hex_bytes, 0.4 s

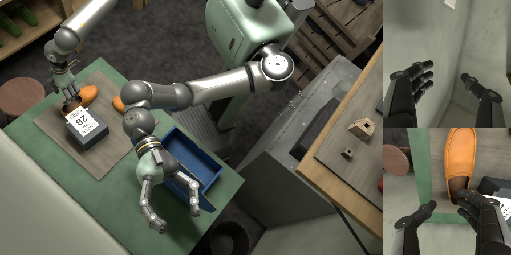R -330 1091 591, -9 98 -16, 87 0 -49, 42, tips 0 -31 145, 23 29 146, 0 29 147, -23 29 147. L 76 607 73, 39 -15 -91, 92 2 39, 55, tips 0 37 145, 23 -36 147, 0 -36 147, -23 -36 147. Base. Camera 1197, 16 90 40, 99 -17 0

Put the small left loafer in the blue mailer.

8D88349497F08037A5C8280083C8008007AF8008007A08008007AE8008008008008008008008FF800800800800800800800800800800800800800800800
